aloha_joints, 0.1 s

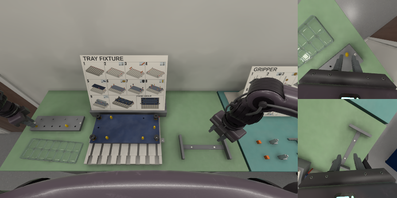R joints 112 79 -126 133 -76 -7 21, 320 -300 136, 0 0 -100, -86 -52 0, 38. L joints 89 71 -123 55 -61 18 33, 411 640 56, 0 0 -100, 71 71 0, 26. Torso joints 823. Base. Head 0 54. Camera 127 1 674, 59 0 -81, 0 -100 0
[1.554, 1.247, -2.142, 0.958, -1.069, 0.316, 0.579, 0.24, 1.948, 1.380, -2.200, 2.317, -1.328, -0.122, 0.358, 0.35, 0.823, 0.000, 0.000, 0.000, 0.000, 0.943]

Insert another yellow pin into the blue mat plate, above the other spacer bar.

[1.490, 1.227, -2.136, 0.940, -1.013, 0.334, 0.602, 0.24, 1.948, 1.380, -2.201, 2.316, -1.328, -0.122, 0.358, 0.35, 0.823, 0.000, 0.000, 0.000, 0.000, 0.943]
